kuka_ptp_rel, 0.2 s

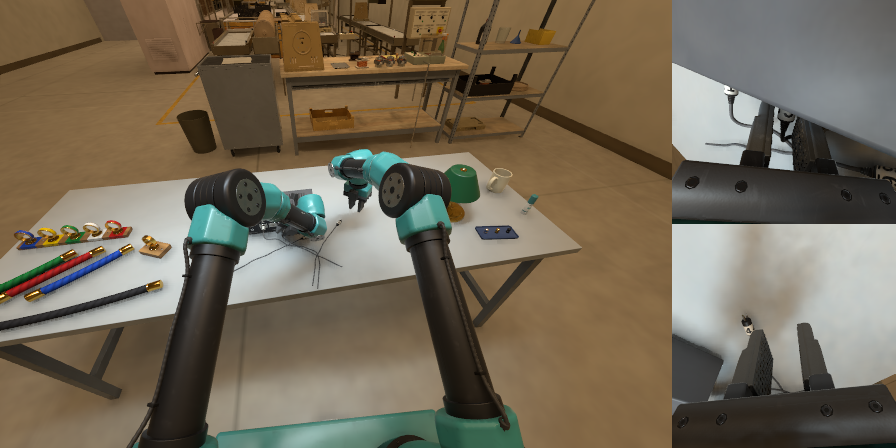R joints -10 63 59 -22 64 56, 803 -153 882, 0 1 -100, -57 -82 0, 26. L joints -15 63 90 -78 65 72, 750 140 827, 25 64 -73, 7 -76 -64, 20. Camera 52 -7 1506, 72 -6 -69, -9 -100 0

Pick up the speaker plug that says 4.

R: PTP_REL {A1 -0.10, A2 0.19, A3 -0.26, A4 0.03, A5 0.09, A6 0.08}
L: PTP_REL {A1 -0.25, A2 -0.22, A3 0.31, A4 0.14, A5 0.07, A6 0.16}
